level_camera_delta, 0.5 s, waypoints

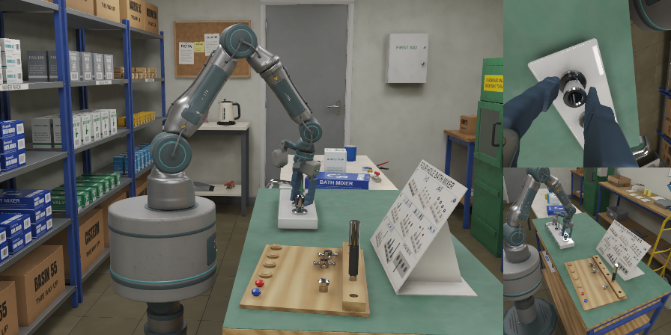R 153 430 1844, -17 97 15, -74 -23 63, 45. Base. Camera 528, 0 17 98, 100 0 0

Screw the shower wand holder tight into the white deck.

R497500478499368500500 B500500500
